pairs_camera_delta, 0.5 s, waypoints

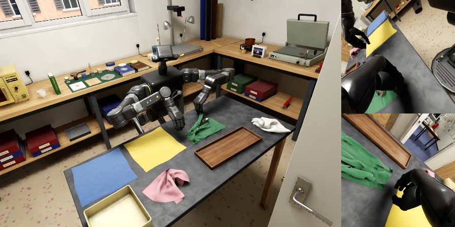R 51 79 1244, 7 84 54, 59 41 -70, 18, tips 16 33 123, 21 65 124, 4 67 125, -13 66 122, -28 69 109. L 198 -24 1455, 7 84 54, 80 -37 47, 0, tips 12 -51 121, 21 -44 124, 1 -52 126, -12 -47 122, -28 -49 110. Base. Camera 823, -8 -84 -54

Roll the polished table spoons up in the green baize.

R: position x=+57 y=+18 z=+28 rotation rx=-0.1 ry=+0.0 rz=-0.1 grip=+4 thumb thumb_x=-1 thumb_y=-5 thumb_z=+2 index index_x=+0 index_y=+1 index_z=+1 middle middle_x=+0 middle_y=-2 middle_z=+1 ring ring_x=+0 ring_y=+0 ring_z=+0 little little_x=+0 little_y=-1 little_z=+0 | L: position x=+1 y=+0 z=+0 thumb thumb_x=+7 thumb_y=-25 thumb_z=-14 index index_x=-3 index_y=+16 index_z=-8 middle middle_x=+3 middle_y=+12 middle_z=-6 ring ring_x=+0 ring_y=+0 ring_z=+0 little little_x=+0 little_y=-1 little_z=-1 | base forward=+0 left=+0 turn_left=+0.0
